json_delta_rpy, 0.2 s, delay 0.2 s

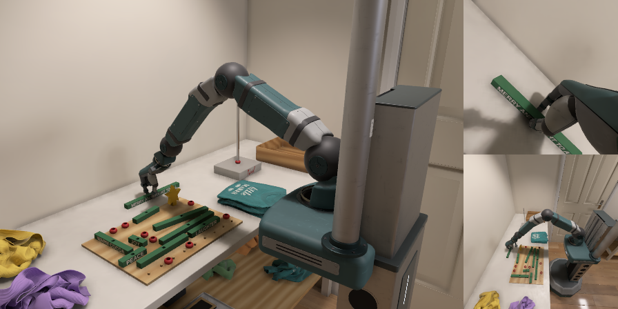R 736 -2 767, 1 -2 -100, 100 0 0, 7, tips 15 31 125, 15 61 126, 7 45 63. Base. Camera -283 837 1371, 57 -75 -33, -80 -61 0

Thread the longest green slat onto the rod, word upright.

{"arm": {"position": {"x": 0.2, "y": 0.5, "z": 0.1}, "rotation": {"roll": -4.9, "pitch": -0.2, "yaw": 6.3}, "grip": 0.00}}
